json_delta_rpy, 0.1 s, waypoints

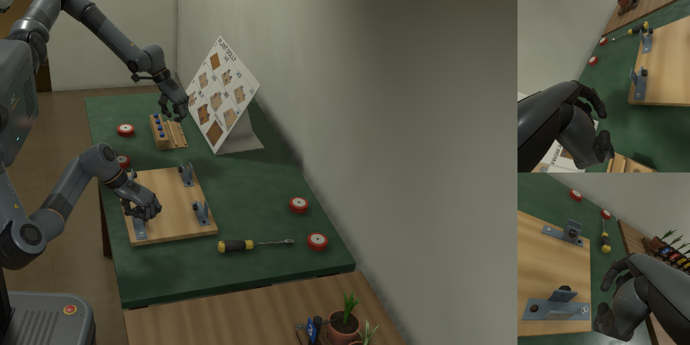R 446 -91 893, 1 0 -100, 99 -17 1, 8, tips 17 29 107, 25 64 109, 6 44 75, -13 40 66. L 493 371 945, 1 1 -100, -86 50 0, 8, tips 17 -29 108, 25 -64 109, 6 -43 74, -13 -40 67. Base. Camera 644 -1416 2022, 7 81 -58, 100 -2 9

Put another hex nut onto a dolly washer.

{"right": {"position": {"x": 2.8, "y": -3.5, "z": 2.7}, "thumb": {"thumb_x": 0.0, "thumb_y": 0.1, "thumb_z": 0.0}, "index": {"index_x": 0.2, "index_y": 0.0, "index_z": 0.0}, "middle": {"middle_x": 0.0, "middle_y": 0.0, "middle_z": 0.1}, "ring": {"ring_x": -0.3, "ring_y": 0.4, "ring_z": -1.1}}, "left": {"position": {"x": 0.9, "y": 4.3, "z": -2.7}, "rotation": {"roll": -0.1, "pitch": 0.4, "yaw": -0.1}, "thumb": {"thumb_x": 0.0, "thumb_y": 0.2, "thumb_z": 0.0}, "index": {"index_x": -0.3, "index_y": -0.1, "index_z": 0.0}, "middle": {"middle_x": 0.0, "middle_y": -0.5, "middle_z": -0.3}, "ring": {"ring_x": -0.3, "ring_y": 0.3, "ring_z": -0.2}}, "base": {"forward": 0.4, "left": 0.0, "turn_left": 0.0}}
